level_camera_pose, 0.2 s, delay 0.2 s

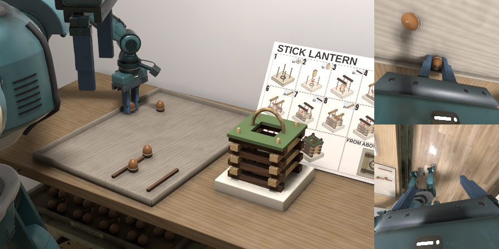R -123 293 784, 0 100 0, -8 0 -100, 110. L -175 778 1707, -1 100 0, -59 -1 -81, 25. Base. Camera 799, 0 44 90, 100 1 0
R469573446500600500492500400110 L456694677499600500441499419025 B500500500

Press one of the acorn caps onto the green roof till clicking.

L467680667499600501429500430000
